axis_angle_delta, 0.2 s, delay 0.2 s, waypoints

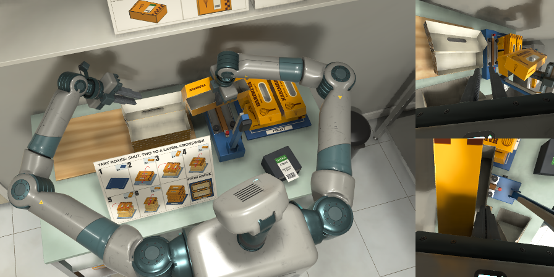R 638 -99 296, 14 2 -99, -98 -15 -14, 1. L 682 199 354, 14 -67 -73, 14 -72 68, 22. Base. Camera -165 203 1578, 45 -15 -88, -26 -97 3

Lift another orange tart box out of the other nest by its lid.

right position: 4.6 -10.6 -3.0; rotation: -0.01 0.02 -1.00 1.9; gripper: 0.0
left position: 4.5 3.6 -9.4; rotation: 0.98 0.20 -0.10 19.2
base: 0.0 0.0 0.0
